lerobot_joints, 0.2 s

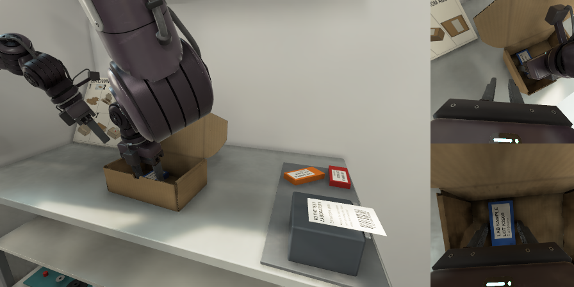R joints 24 6 -57 71 -31 -68 83, 461 37 802, 26 1 -97, 4 -100 0, 65. L joints 3 52 -33 117 -42 -43 69, 429 168 915, 44 -24 -87, -46 -89 0, 26. Torso joints 860. Base. Camera -5 -414 1123, 84 43 -33, 46 -89 0
{"right_j1.pos": 24.3, "right_j2.pos": 6.4, "right_j3.pos": -56.5, "right_j4.pos": 71.5, "right_j5.pos": -31.3, "right_j6.pos": -67.7, "right_j7.pos": 83.1, "right_grip.pos": 59, "left_j1.pos": 2.8, "left_j2.pos": 52.0, "left_j3.pos": -33.1, "left_j4.pos": 117.1, "left_j5.pos": -41.9, "left_j6.pos": -43.1, "left_j7.pos": 68.9, "left_grip.pos": 24, "t1.pos": 860.1, "forward.pos": 0.0, "left.pos": 0.0, "turn_left.pos": 0.0}

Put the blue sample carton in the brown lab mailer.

{"right_j1.pos": 24.3, "right_j2.pos": 6.5, "right_j3.pos": -56.5, "right_j4.pos": 71.5, "right_j5.pos": -31.3, "right_j6.pos": -67.7, "right_j7.pos": 83.0, "right_grip.pos": 60, "left_j1.pos": 2.8, "left_j2.pos": 52.0, "left_j3.pos": -33.1, "left_j4.pos": 117.1, "left_j5.pos": -41.9, "left_j6.pos": -43.1, "left_j7.pos": 68.9, "left_grip.pos": 24, "t1.pos": 860.2, "forward.pos": -0.1, "left.pos": 0.0, "turn_left.pos": 0.0}
